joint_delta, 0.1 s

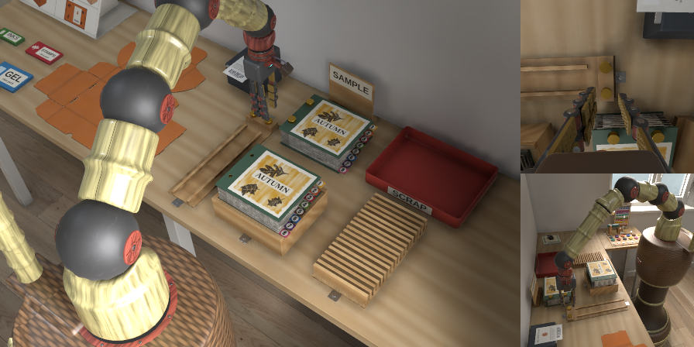R joints -19 60 9 66 -1 44 -70, 739 244 859, 1 0 -100, 100 -1 1, 36. Torso joints 319. Base. Camera -253 -620 2075, 49 45 -75, 61 -79 -8

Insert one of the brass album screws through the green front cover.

R500505501497500497500500 B500500500
